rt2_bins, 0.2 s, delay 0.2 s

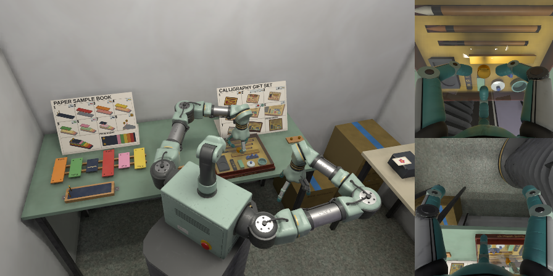R 402 -203 109, 0 0 -100, -32 95 0, 142, tips 0 -82 147, 71 41 147, -71 41 147. L 532 131 76, 0 -1 -100, 98 -21 0, 46, tips 0 31 132, 27 -16 133, -27 -15 133. Base. Camera -493 -338 1159, 62 41 -67, 56 -83 1

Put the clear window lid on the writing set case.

0 128 128 128 128 128 128 0 128 128 128 128 128 128 128 128 128 114 142 142 130 129 128 173 128 128 128 128 128 128 128 128 128 128 128 128
